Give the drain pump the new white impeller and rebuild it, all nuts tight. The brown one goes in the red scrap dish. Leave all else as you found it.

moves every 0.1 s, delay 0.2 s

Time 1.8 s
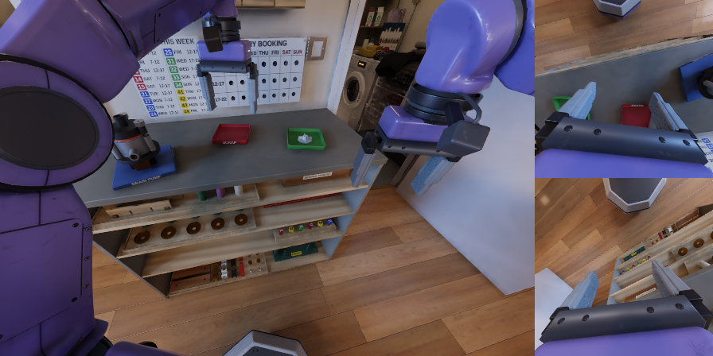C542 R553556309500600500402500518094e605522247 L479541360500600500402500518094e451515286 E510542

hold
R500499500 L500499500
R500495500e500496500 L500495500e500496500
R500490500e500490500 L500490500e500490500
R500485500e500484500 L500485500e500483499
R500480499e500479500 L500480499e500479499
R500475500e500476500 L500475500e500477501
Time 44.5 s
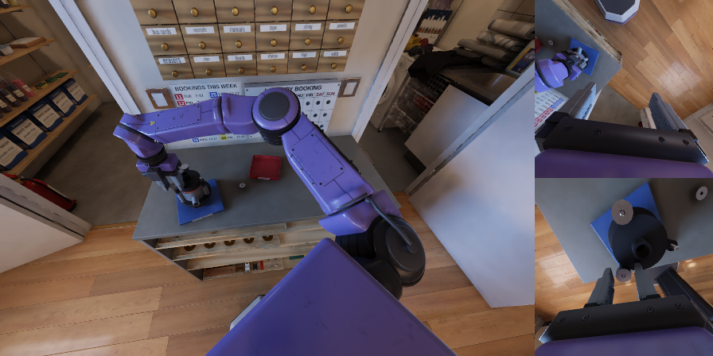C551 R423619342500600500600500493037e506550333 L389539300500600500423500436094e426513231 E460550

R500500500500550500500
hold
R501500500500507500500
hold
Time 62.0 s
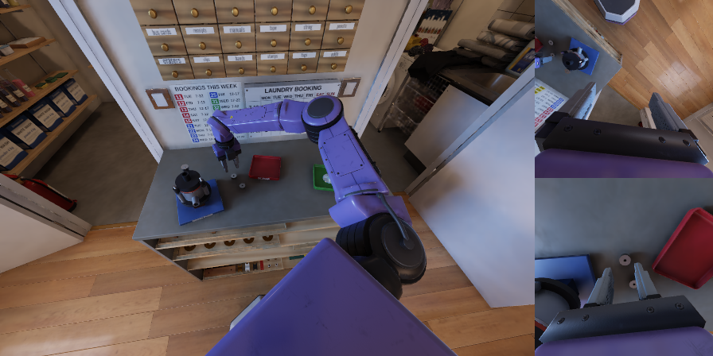C551 R462638383500600500592500539038e534559347 L389539300500600500423500436094e426513231 E460550

R466451481499570500500
R459458478500570499500
R453467475500569499500
R450475473500569500500
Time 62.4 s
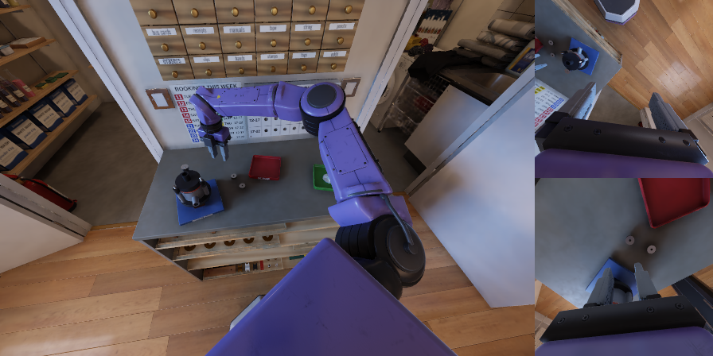C551 R454618378499600500590500457038e530551344 L389539300500600500423500436094e426513231 E460550

R451486472500569500500
R454494474500570500500
R463504479500570500500
R473509486500566500500
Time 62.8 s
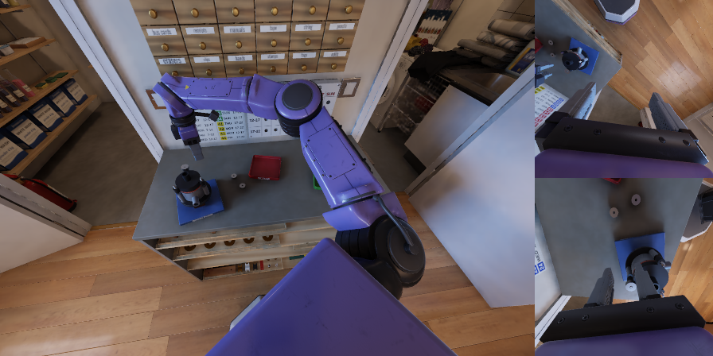C551 R437608369500600500529500404038e515548338 L389539300500600500423500436094e427513231 E460550

R485510493500546501500
R494505497500524501500
hold
R501500500
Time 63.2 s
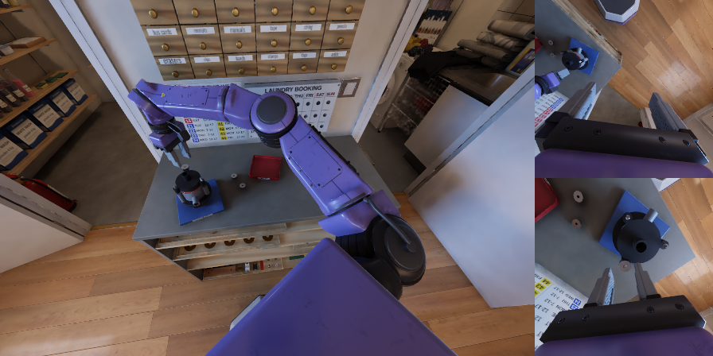C551 R426610363501600500454500411038e504552333 L389539300500600500423500436094e427513231 E460550

hold
R500501500
R500508500
R500516501
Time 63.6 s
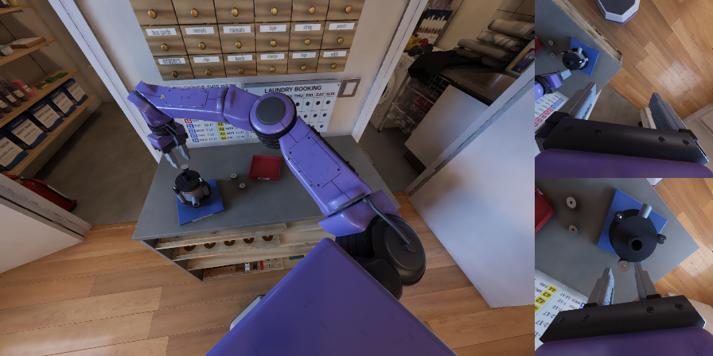C551 R426611363500600500448500414038e504552334 L389539300500600500423500436094e426513231 E460550

R501521501
R500520501
R500516500
R500511499
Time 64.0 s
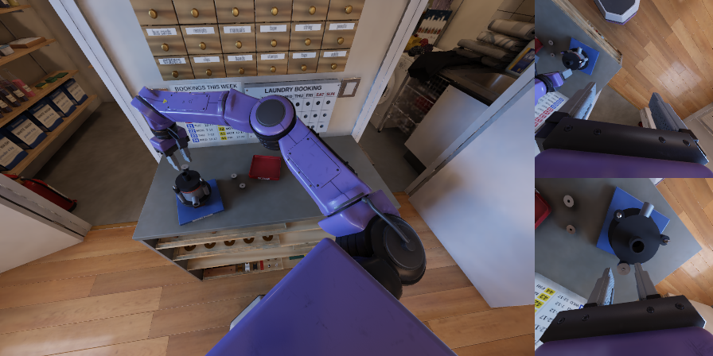C551 R426615363500600500448500414038e504554334 L389539300500600500423500436094e427513231 E460550

Re499498499
R500502499500500500462
R500500500
hold
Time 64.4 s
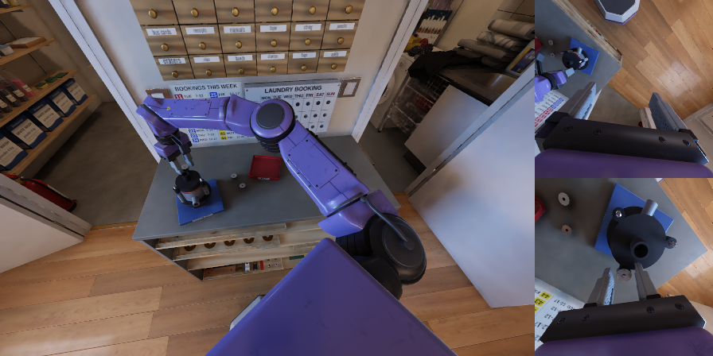C551 R426620363500600500448500414038e504556335 L389539300500600500423500436094e427513231 E460550

hold
R500499500500496500500
R500499500500475500500
R500499500500451500500
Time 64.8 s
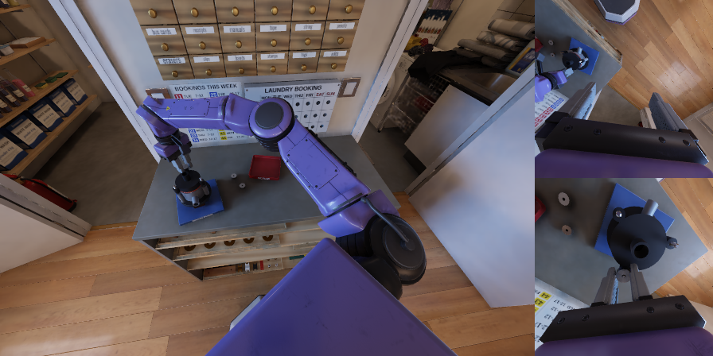C551 R426620363500600500448500414024e504555334 L389539300500600500423500436094e427513231 E460550

R500499500500433500500
R500499500500428500500
R500499500500426500500
R500499500500426500500
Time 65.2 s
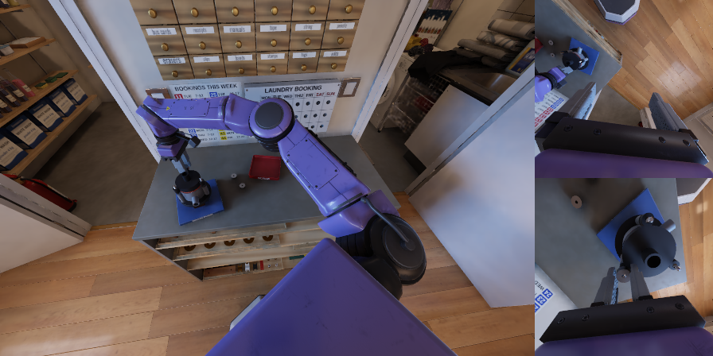C551 R426620363500600500503500400024e504555334 L389539300500600500423500436094e427513231 E460550

R500499500500426500500
R500499499500426500500
R500499499500426500500
R500499499500426500500
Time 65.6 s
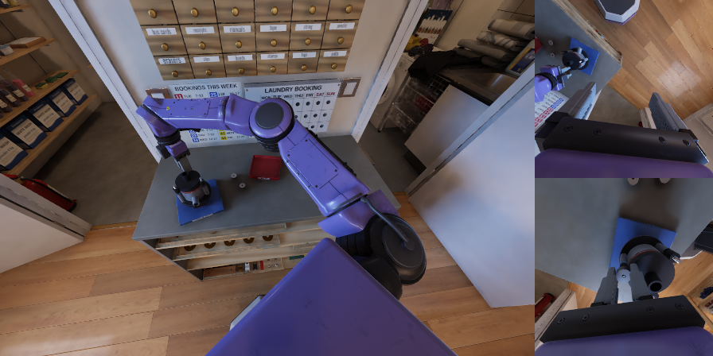C551 R426620363500600500579500439024e504555334 L389539300500600500423500436094e427513231 E460550

R500499499500426500500
R500499499500426500500
R500499499500426500500
R500499499500426500500
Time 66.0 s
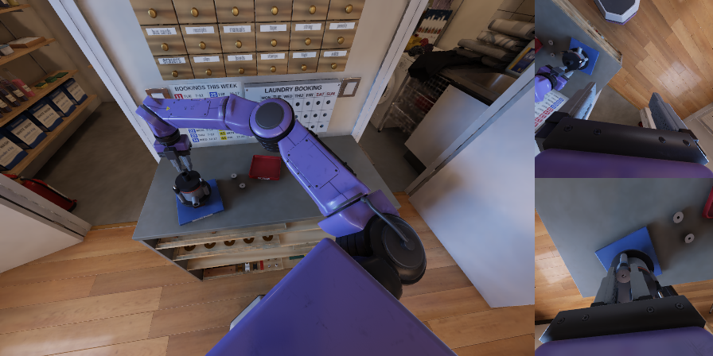C551 R426620363500600500597500523024e504555334 L389539300500600500423500436094e427513231 E460550

R500499499500426500500
R500499500500426500500
R500499500500426500500
R500499500500425500500
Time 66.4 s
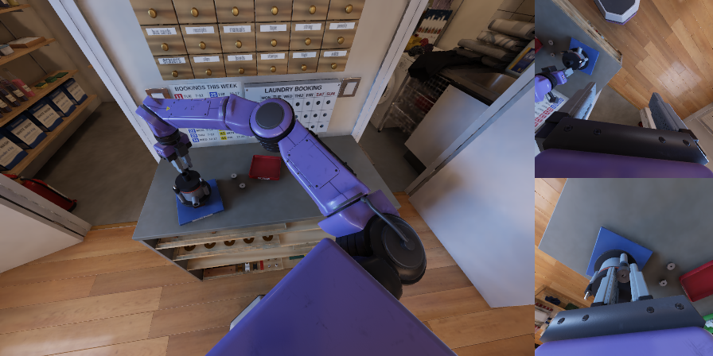C551 R426620363500600500543500590024e504556334 L389539300500600500423500436094e427513231 E460550

R500499500500425500500
R500499500500426500500
R500499500500426500500
R500499500500426500500
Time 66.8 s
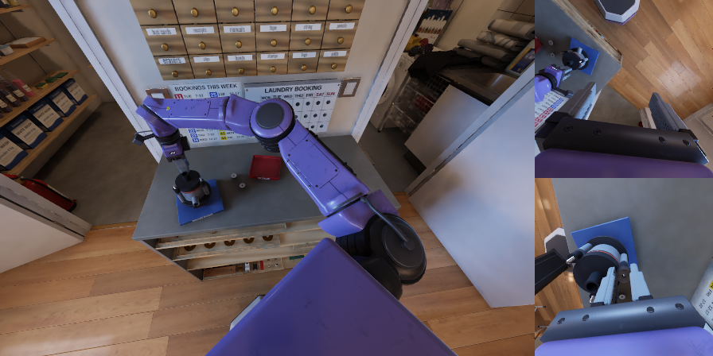C551 R426620363500600500456500590024e504556335 L389539300500600500423500436094e427513231 E460550

R500499500500426500500
R500499500500426500500
R500499500500426500500
R500499500500430500500
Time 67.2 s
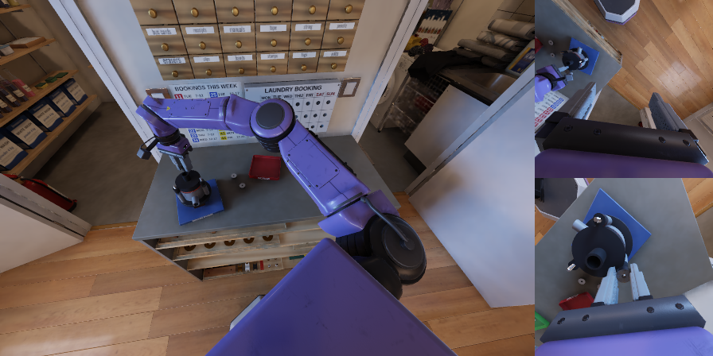C551 R426620363500600500403500523024e504556335 L389539300500600500423500436094e427513231 E460550

R500499500500451500500
R500499500500479500514
R500499500500517500500
R500499500500547500500
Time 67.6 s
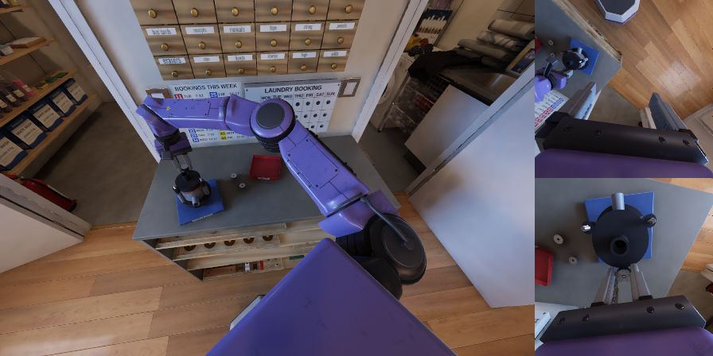C551 R426620363500600500413500451024e504556335 L389539300500600500423500436094e427513231 E460550

R500500499500567500500
R500500499500574500500
R500500499500575500500
R500500500500575500500e499498499
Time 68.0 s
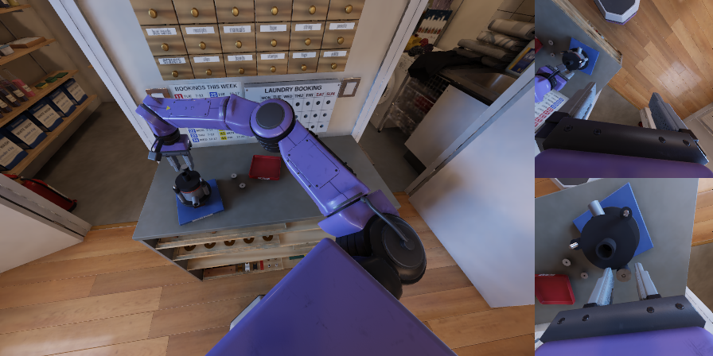C551 R426619363500600500400500502038e504556335 L389539300500600500423500436094e427513231 E460550

R500500500500574500500
R500500500500574500500
R501500500500574500500
R501500500500575500500
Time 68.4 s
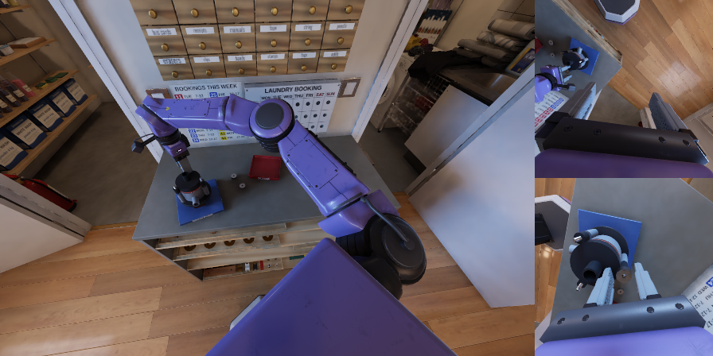C551 R426620363500600500439500580038e504556335 L389539300500600500423500436094e427513231 E460550

R501500500500575500500
R500500500500575500500
R500500500500574500500
R500500500500574500500
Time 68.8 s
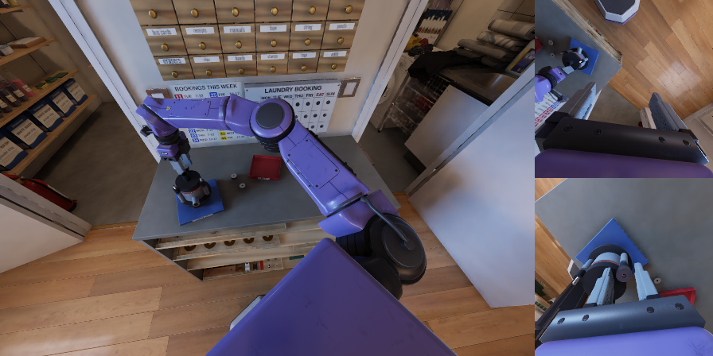C551 R426620363500600500525500597038e504556335 L389539300500600500423500436094e427513231 E460550

R500500500500574500500
R500500500500575500500
R500500500500575500500
R500499500500574499500e498498497
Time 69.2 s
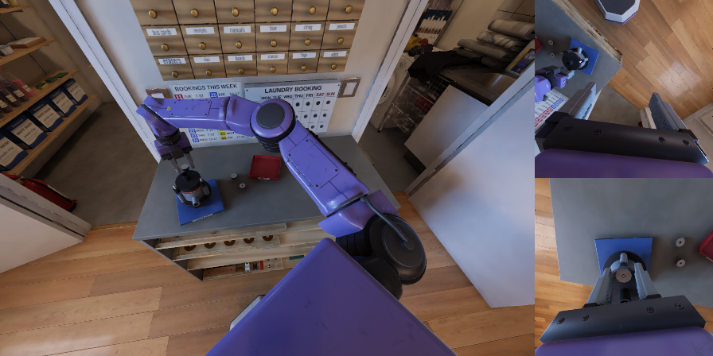C551 R426620363500600500591500541038e505556335 L389539300500600500423500436094e427513231 E460550

R500500499500574499500
R500499499500574500500
R500500500500575500500
R500499500500571500500
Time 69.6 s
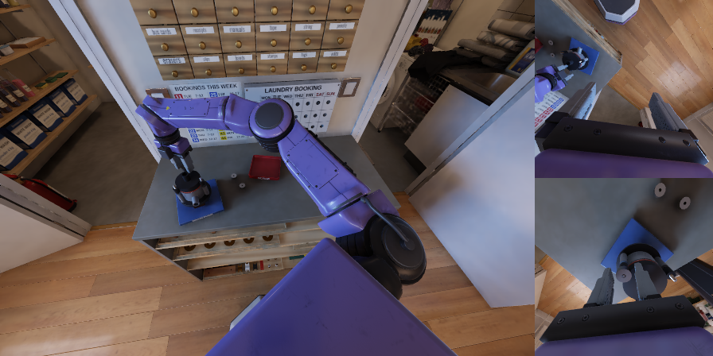C551 R426619363500600500589500455038e504555334 L389539300500600500423500436094e426513231 E460550

R500500500500550500500
hold
R500500500500507500500
hold
